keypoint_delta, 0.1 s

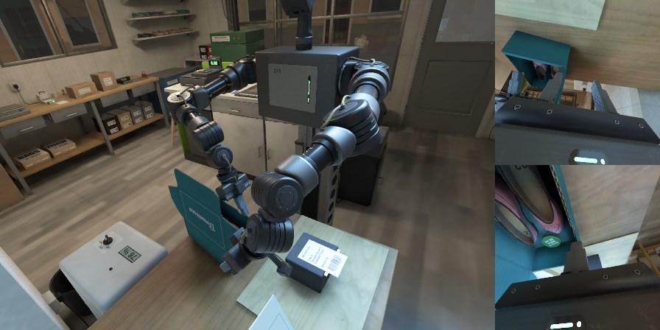R -57 586 660, 33 89 -31, 69 -1 72, 0. L -78 532 426, -43 81 39, -68 0 -73, 56. Base. Camera 1500, -4 52 86, 100 8 0

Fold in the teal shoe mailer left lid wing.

R502507499499500501499500501 L510508529487488508493487514 B500500500
